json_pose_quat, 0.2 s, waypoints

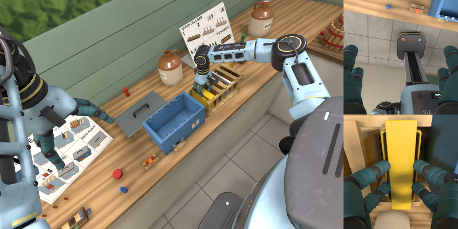R 529 -385 990, 0 0 -100, 17 99 0, 29, tips 19 -21 130, 19 24 131, -19 24 131, -19 -23 131. L 478 160 1379, 0 0 -100, 0 -100 0, 112, tips 19 66 131, 19 -66 131, -19 -66 131, -19 66 131. Base. Camera 178 133 1673, 46 -36 -81, -75 -64 -15
{"right": {"position": [0.529, -0.385, 0.990], "rotation": [0.001, -0.083, -0.997, 0.000], "gripper": 0.029, "thumb": [0.019, -0.021, 0.130], "index": [0.019, 0.024, 0.131], "middle": [-0.019, 0.024, 0.131], "ring": [-0.019, -0.023, 0.131]}, "left": {"position": [0.478, 0.160, 1.379], "rotation": [0.000, -1.000, 0.000, 0.001], "gripper": 0.112, "thumb": [0.019, 0.066, 0.131], "index": [0.019, -0.066, 0.131], "middle": [-0.019, -0.066, 0.131], "ring": [-0.019, 0.066, 0.131]}, "base": [0.000, 0.000, 0.000]}

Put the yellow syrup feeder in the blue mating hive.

{"right": {"position": [0.530, -0.386, 1.024], "gripper": 0.014, "thumb": [0.019, -0.004, 0.124], "index": [0.019, -0.005, 0.119], "middle": [-0.019, -0.005, 0.119], "ring": [-0.019, 0.005, 0.118]}, "left": {"position": [0.477, 0.160, 1.379]}}
